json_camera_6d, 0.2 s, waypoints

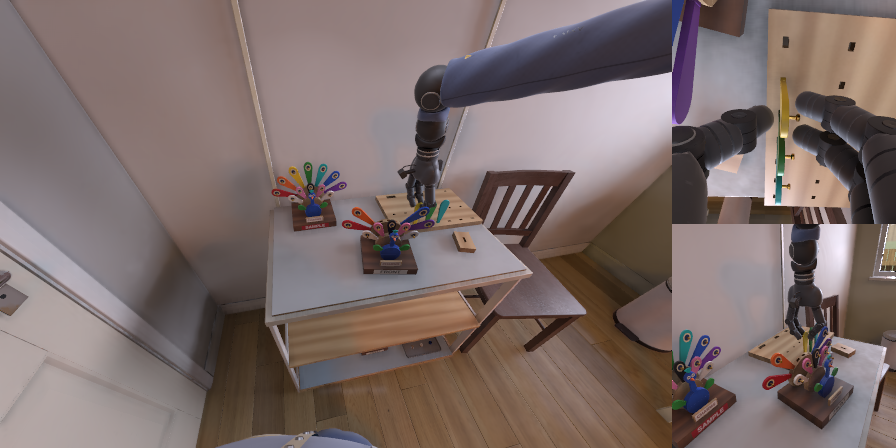R 284 -67 758, 14 71 69, -18 -66 72, 16, tips 0 -20 176, 15 19 178, -15 19 178. Base. Camera 1336, 0 -75 -66
{"arm": {"position": [0.284, -0.067, 0.758], "rotation": [-0.973, 0.227, -0.039, -0.184, -0.665, 0.724], "gripper": 0.016, "thumb": [0.000, -0.020, 0.176], "index": [0.015, 0.019, 0.178], "middle": [-0.015, 0.019, 0.178]}, "base": [0.000, 0.000, 0.000]}

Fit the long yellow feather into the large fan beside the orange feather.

{"arm": {"position": [0.284, -0.063, 0.763], "rotation": [-0.973, 0.227, -0.039, -0.185, -0.666, 0.723], "gripper": 0.007, "thumb": [0.000, -0.016, 0.176], "index": [0.015, 0.013, 0.178], "middle": [-0.015, 0.014, 0.178]}, "base": [0.000, 0.000, 0.000]}
